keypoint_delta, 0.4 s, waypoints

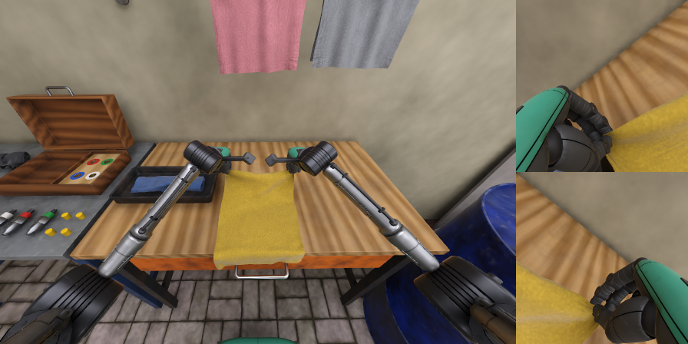R 117 396 453, 0 97 23, -2 -23 97, 0, tips 17 50 120, 23 60 126, 4 56 124, -12 53 122, -28 55 109. L -109 396 454, 0 98 22, 1 22 -98, 0, tips 17 -47 121, 22 -59 126, 5 -55 124, -12 -52 122, -27 -54 109. Base. Head 0 34. Camera 1311, 0 66 75, 100 0 0

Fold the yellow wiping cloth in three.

R500520558500503466500508467t502519489i496481492m500494497r500500500l500500500 L500521557499502466499507467t503478488i498520492m500505498r500499500 B500500500
